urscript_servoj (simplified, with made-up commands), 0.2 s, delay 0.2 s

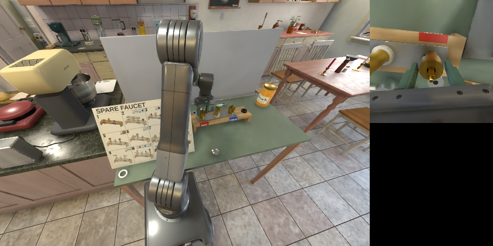R joints 26 36 85 0 59 -37, 480 -278 127, 1 0 -100, -19 98 0, 51. Torso joints 540. Base. Head -14 46. Camera -90 -21 662, 68 -16 -72, -24 -97 0
servoj([0.4552, 0.6251, 1.4789, 0.0021, 1.0266, -0.6436])
rq_move(136)
set_torso([0.540])
set_base([0.000, 0.000, 0.0000])
set_head([-0.2386, 0.7977])

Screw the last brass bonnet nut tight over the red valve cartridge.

servoj([0.4587, 0.6261, 1.4739, 0.0088, 1.0367, -1.4573])
